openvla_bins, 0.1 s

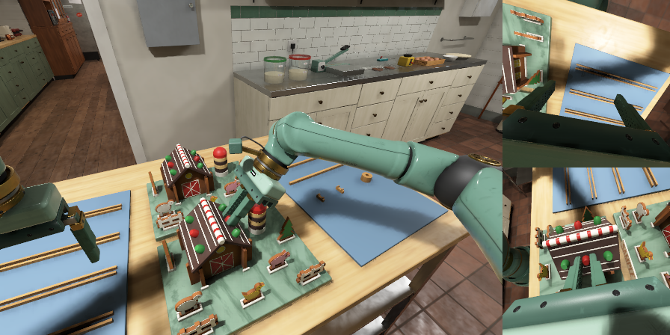R -42 102 484, -58 79 20, -44 -51 74, 15. L -290 141 322, -1 83 56, -90 24 -36, 110. Base. Head -26 34. Camera 478, 0 -83 -56

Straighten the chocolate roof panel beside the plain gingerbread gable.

128 127 128 128 128 128 60 128 128 128 128 128 128 255 128 128 128 128 128
